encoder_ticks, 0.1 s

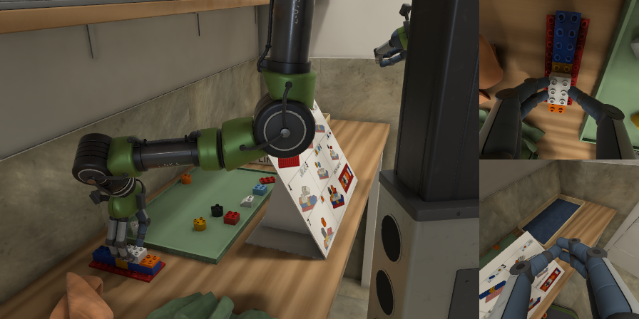R joints -2 -16 138 55 -80 67, 479 -87 371, 79 26 -56, 27 -96 -6, 0, tips 0 -4 145, 12 4 146, -12 5 146. L joints 84 -3 89 34 -98 72, 166 551 49, -7 3 -100, 90 -43 -8, 25, tips 0 21 144, 12 -21 146, -12 -22 146. Torso joints 832. Base. Camera -579 347 544, 93 -4 -38, -6 -100 -4
2028,1864,3618,2671,1141,2815,0,0,-4,145,12,4,146,-12,5,146,3003,2015,3062,2430,928,2866,25,0,21,144,12,-21,146,-12,-22,146,832,0,0,2048

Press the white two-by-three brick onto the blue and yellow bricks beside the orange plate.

2023,1866,3618,2667,1142,2819,0,0,-3,144,12,4,146,-12,4,146,3003,2021,3024,2427,953,2850,10,0,-3,133,12,1,138,-12,-1,138,831,0,0,2048
